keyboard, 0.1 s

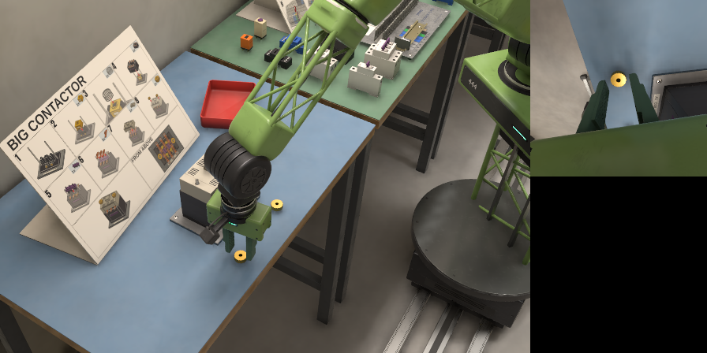R -41 1002 775, 0 100 0, -91 0 42, 34. Base. Camera 1024, 1 71 70, 100 -1 0

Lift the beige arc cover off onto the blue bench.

> a2 r20 w5
